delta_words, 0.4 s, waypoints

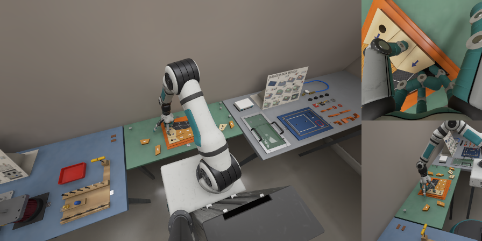R -97 836 489, 3 97 -26, -9 26 96, 54, tips 0 -55 146, 110 -36 130, 15 20 147, -15 20 147, 20 7 93. Base. Camera 867, 0 83 56, 100 0 0

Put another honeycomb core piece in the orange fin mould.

R up 4 tipaway 0 close 3t500504500i501500499m499500500r500500500l500500500 B500500500
